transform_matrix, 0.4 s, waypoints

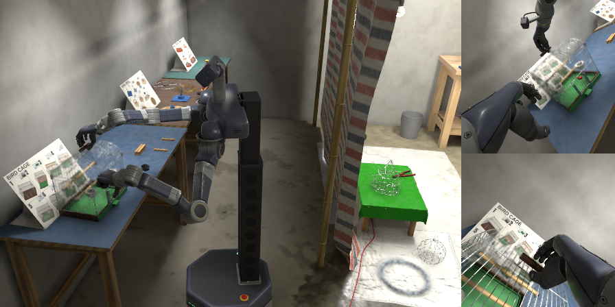R 681 17 323, 34 -11 -94, 91 -23 35, 24, tips 15 27 125, 20 66 125, 4 66 125, -13 66 122, -28 64 110. L 521 319 260, 31 -28 -91, -67 61 -42, 57, tips 14 -11 124, 24 -83 125, 7 -82 125, -10 -41 66, -21 -39 60. Base. Camera 118 1823 1185, -7 -89 -46, -100 8 -1
right matrix: 0.254 0.907 0.335 0.681 0.967 -0.229 -0.112 0.017 -0.024 0.353 -0.935 0.323; gripper: 0.024; thumb: 0.015 0.027 0.125; index: 0.020 0.066 0.125; middle: 0.004 0.066 0.125; ring: -0.013 0.066 0.122; little: -0.028 0.064 0.110
left matrix: -0.673 -0.673 0.307 0.521 -0.740 0.611 -0.281 0.319 0.001 -0.417 -0.909 0.260; gripper: 0.057; thumb: 0.014 -0.011 0.124; index: 0.024 -0.083 0.125; middle: 0.007 -0.082 0.125; ring: -0.010 -0.041 0.066; little: -0.021 -0.039 0.060
base: 0.000 0.000 0.000

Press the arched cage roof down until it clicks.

right matrix: 0.254 0.908 0.335 0.681 0.967 -0.229 -0.111 0.018 -0.025 0.352 -0.936 0.325; gripper: 0.026; thumb: 0.015 0.026 0.125; index: 0.021 0.067 0.125; middle: 0.004 0.067 0.125; ring: -0.013 0.068 0.122; little: -0.028 0.070 0.109
left matrix: -0.676 -0.675 0.295 0.521 -0.737 0.619 -0.272 0.319 0.001 -0.402 -0.916 0.260; gripper: 0.058; thumb: 0.015 -0.010 0.124; middle: 0.007 -0.083 0.125
